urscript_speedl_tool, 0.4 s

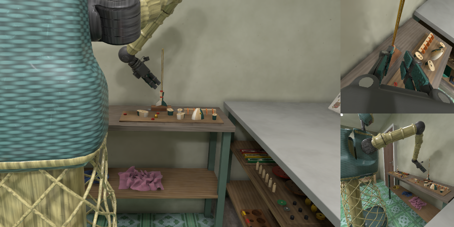R -80 297 1635, 62 70 35, 48 1 -88, 29. Base. Camera 463, 1 28 96, 100 -3 0

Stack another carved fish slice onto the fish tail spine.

speedl(in_tool([0.092, 0.191, 0.069, 0.36, -0.06, -0.37]), a=5)
rq_move(183)
set_base([0.000, 0.000, 0.000])
